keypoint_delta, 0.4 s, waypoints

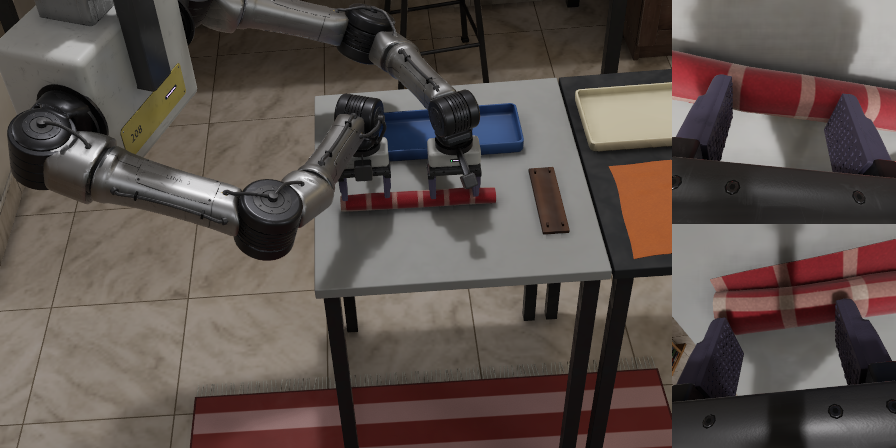R -53 1311 1425, 1 100 -5, 100 0 1, 70. L 116 1320 1426, -1 100 -5, -100 -1 -1, 70. Base. Camera 1359, -6 70 71, 100 8 0

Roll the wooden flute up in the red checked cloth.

R483511501500501501500501500 L497501531502501499502500499 B500500500
